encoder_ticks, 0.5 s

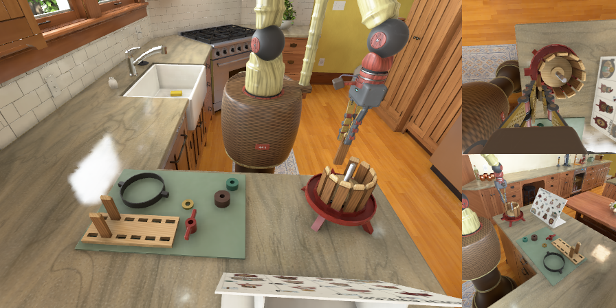R joints -32 -4 36 108 -3 40 -54, 422 225 254, 1 -2 -100, 100 -3 1, 10. Torso joints 413. Base. Camera 1028 -127 653, -79 -1 -62, -2 100 1
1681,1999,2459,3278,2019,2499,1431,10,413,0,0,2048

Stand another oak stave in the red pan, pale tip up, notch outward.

1678,2052,2504,3268,2038,2408,1421,0,413,0,0,2048
